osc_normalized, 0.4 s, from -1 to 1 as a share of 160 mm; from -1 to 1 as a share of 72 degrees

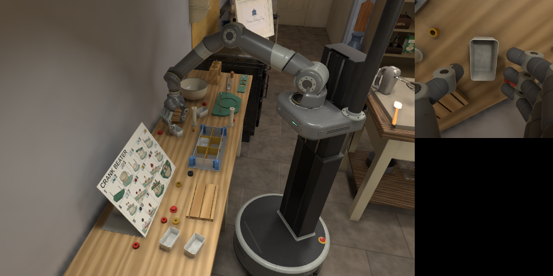R 552 -460 88, 2 2 -100, 94 35 3, 59, tips 0 -42 176, 30 40 178, 0 40 178, -30 40 178. Base. Camera 847 910 1036, -27 -75 -61, -94 33 1

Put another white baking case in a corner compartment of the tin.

[0.002, -0.002, -0.014, -0.003, 0.002, 0.004, 0.21, 0.000, 0.000, 0.000, 0.000, 0.000, 0.000, 0.000, 0.000, 0.000, 0.000, 0.000, 0.000, 0.000, 0.000, 0.000]
